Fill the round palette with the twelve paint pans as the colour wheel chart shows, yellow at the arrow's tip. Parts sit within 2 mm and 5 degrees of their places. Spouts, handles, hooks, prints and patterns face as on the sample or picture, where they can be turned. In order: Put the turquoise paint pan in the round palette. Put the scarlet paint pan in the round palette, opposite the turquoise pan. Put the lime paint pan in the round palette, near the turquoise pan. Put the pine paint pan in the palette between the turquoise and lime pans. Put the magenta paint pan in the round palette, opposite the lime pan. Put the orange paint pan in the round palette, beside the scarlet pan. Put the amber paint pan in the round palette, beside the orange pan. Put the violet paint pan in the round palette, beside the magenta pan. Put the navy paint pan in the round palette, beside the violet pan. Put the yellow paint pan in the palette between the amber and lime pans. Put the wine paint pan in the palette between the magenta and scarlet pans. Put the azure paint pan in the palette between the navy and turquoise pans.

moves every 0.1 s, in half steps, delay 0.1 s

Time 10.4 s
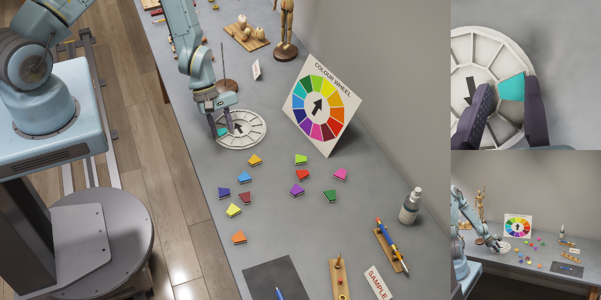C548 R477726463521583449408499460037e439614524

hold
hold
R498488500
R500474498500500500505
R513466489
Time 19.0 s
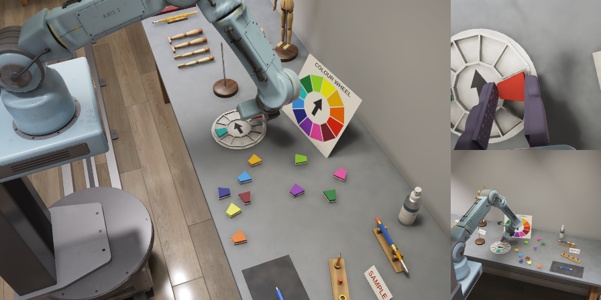C548 R506722478479585548592500540029e468615469

hold
R500510500
R498520500498500500500
R498520500
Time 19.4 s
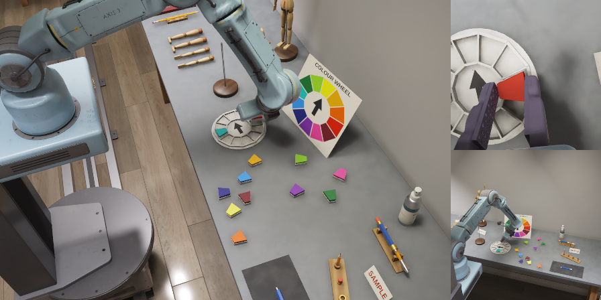C548 R506723478479585548592501540029e468616470

R500514502
R502512500
R500512500
hold
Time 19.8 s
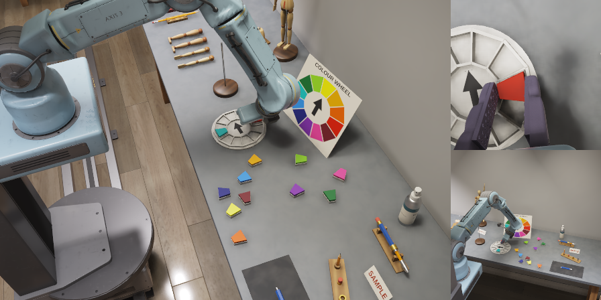C548 R506727478479585548592501540029e469618470

hold
R500502500500500500510
R500502500500500500505
hold
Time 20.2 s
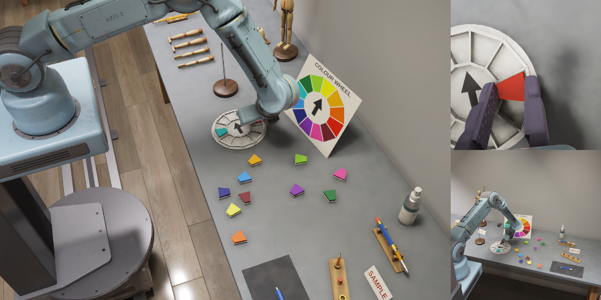C548 R506727478479585548592501540032e469619470

hold
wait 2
R502488500
R504474499500500500505
R511464488500504500500
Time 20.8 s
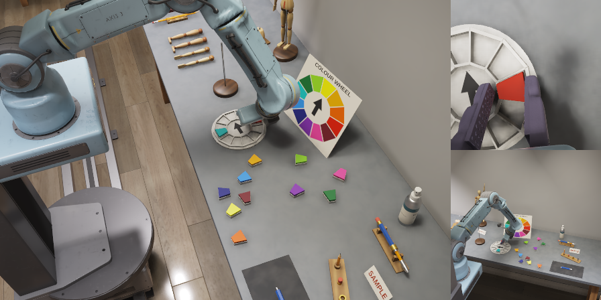C548 R506726478479585548592501540034e469618470

R520462474500512500500e496482491
R534466457500516500500
R545474445500520500500
R549484437502522500500
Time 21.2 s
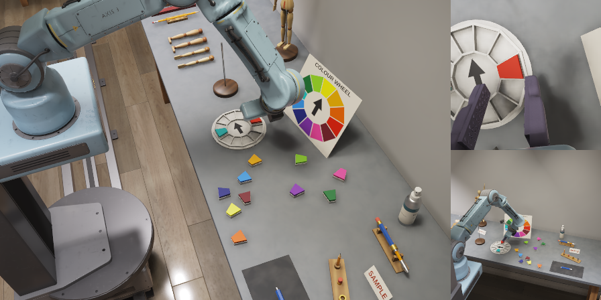C548 R510719473482585549594501533039e468614467

R548490435502522500500
R550494433500522500500
R550498435500522500500
R549506437500522498500
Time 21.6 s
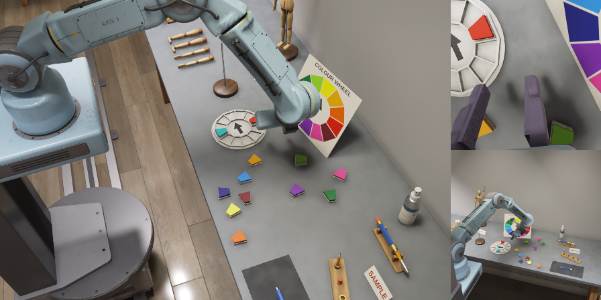C548 R521716459490585552599501517039e470618458

R547512437500522498500
R544518440500520500500
R540524450502520500500
R526528469502518498500
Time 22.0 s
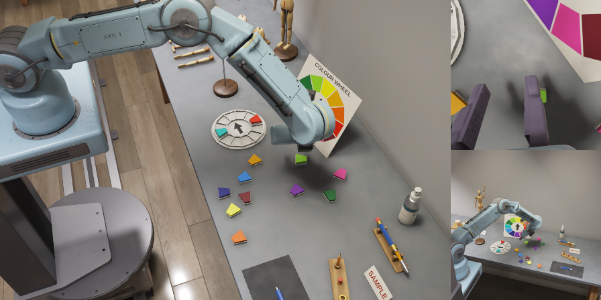C548 R531718445499585553600501501039e472627448

R514526483500514498500
R505514495498508500500
hold
R500500500
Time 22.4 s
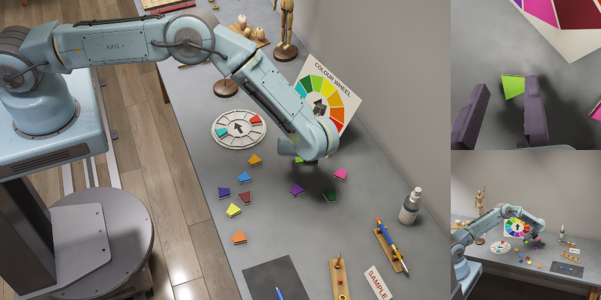C548 R535723441505585553600500490039e473633445

hold
R500502500
R500512500
R500522500502500498500
R498524500
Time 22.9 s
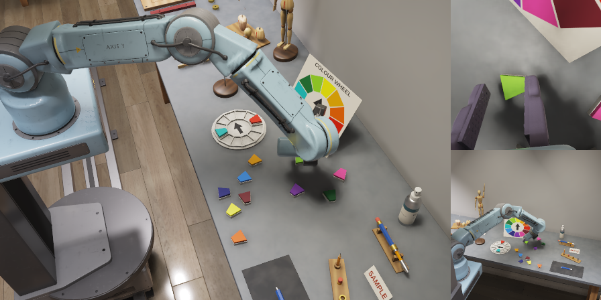C548 R535724441505585552600500490039e473634445

R498516500
R500510500
R500506500500500500486
R500504500
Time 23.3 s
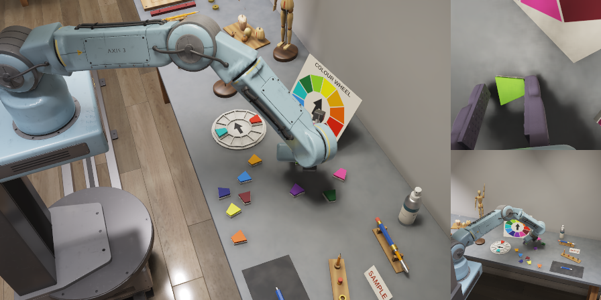C548 R535728440505584553600500490039e474637444

R500504502
hold
hold
R500492500500500500495
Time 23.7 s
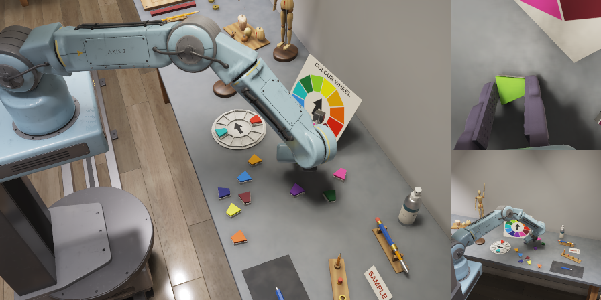C548 R535728440505584553600500490029e474637444

R498478502
R490462510500504500500
R475458519500510500500
R456462533500514500500e484418544
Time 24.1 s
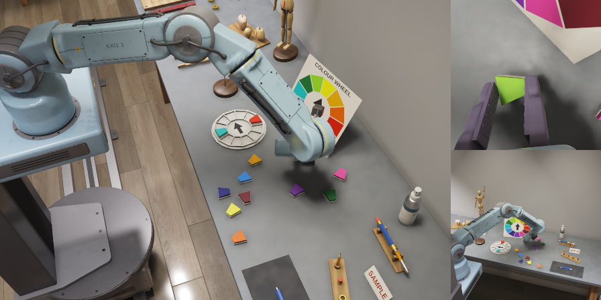C548 R533723442507584553599500488029e473632445

R439468544500516502500e480416553
R431476552500518502500
R426482553500520502500
R426488553500520502500
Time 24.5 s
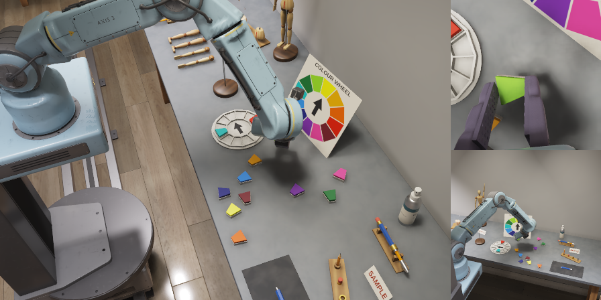C548 R520717452514584552597500475029e469614455

R424492556500520500500
R424498555500520500500
R424502553500520502500
R424506553500520502500
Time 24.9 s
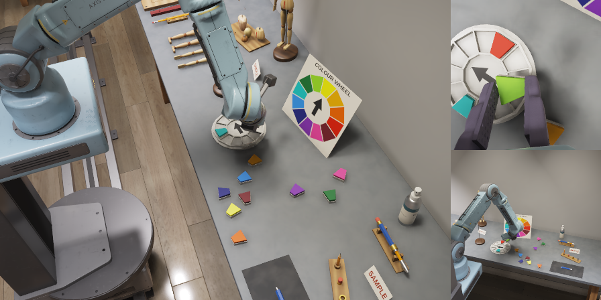C548 R503715464522585549592500460029e463602463

R426510553500518500500e483484549
R434516549500518500500
R448522538500520502500
R466526525502518502500
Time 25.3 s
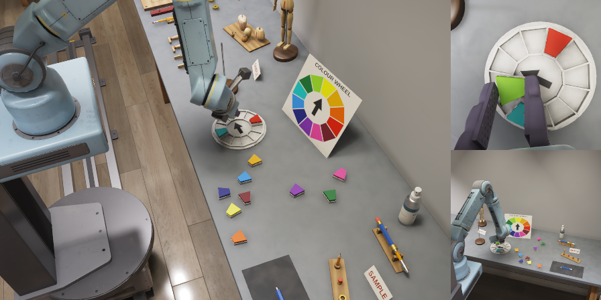C548 R488718475528585545585500447029e459598473

R480524514500512500500
R493516505500508500500
hold
hold
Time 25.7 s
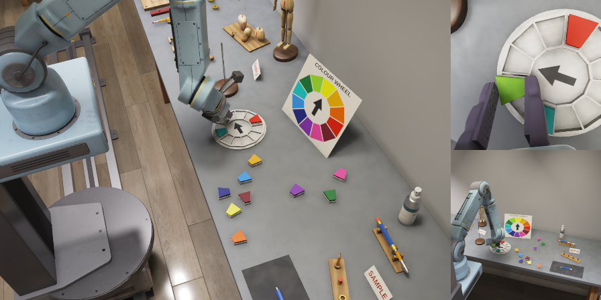C548 R484722477531585543580501440029e460601479

hold
R498506500500500498500
R498514502501500496500
R498516502
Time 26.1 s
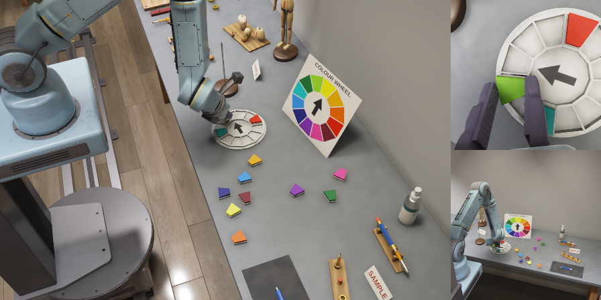C548 R484723477532585543580500440029e460602479

R500514500
R500514500
R500512500
R500506500
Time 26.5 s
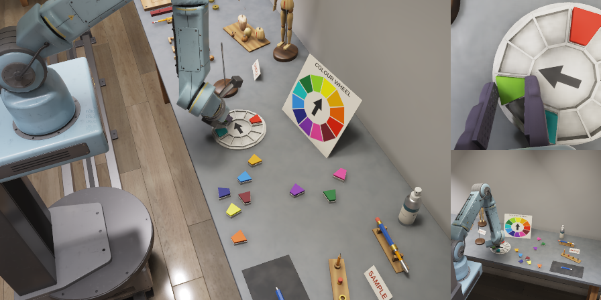C548 R484726477533584543580500440029e462605480

hold
hold
R500502500500500500510
R500502500500500500506
hold
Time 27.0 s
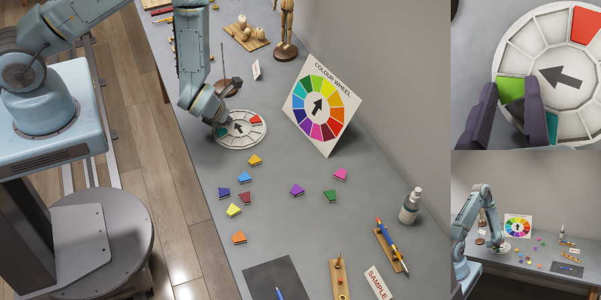C548 R484727477533584543580500440031e462606480

R500500500
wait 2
R500488498
R505474497500502500504
R516466485500506500500
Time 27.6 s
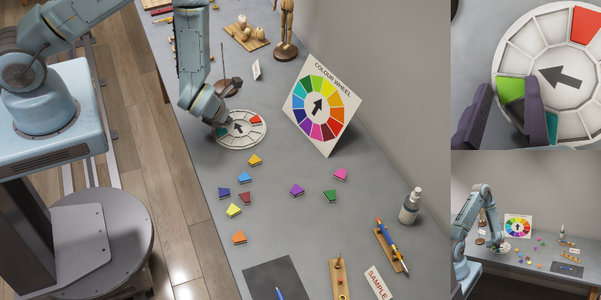C548 R484726477532584543580500440035e462605480

R529468470500510500500
R546472449500516500500
R558478433502520500500
R568484425502524500500
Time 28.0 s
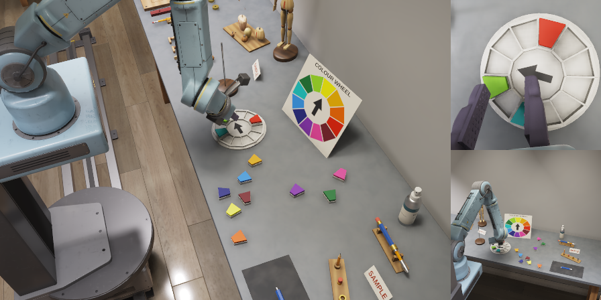C548 R490719471536584540575500434039e460599475

R572488420500524500500
R571490422500522500500
R571492422500522500500
R571496422500524500500
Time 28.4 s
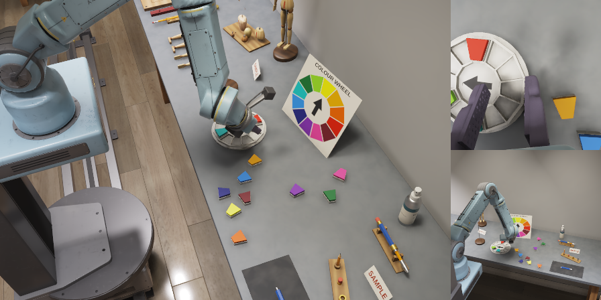C548 R505716454542584534563500422039e462600465

R569500421500524500500
R569500421500522500500
R572502420500522500500
R569504423500522498500
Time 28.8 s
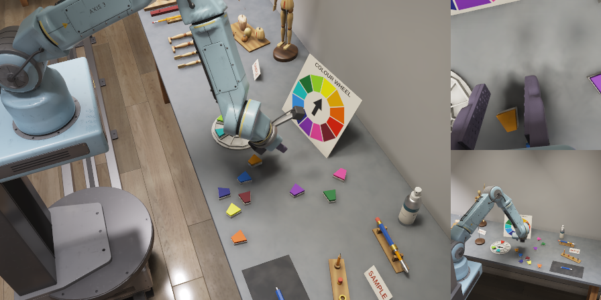C548 R520716436547584526548500412039e465605457

R569508421500524498500
R569512421500524500500
R568514425500522500500
R558518435500522500500
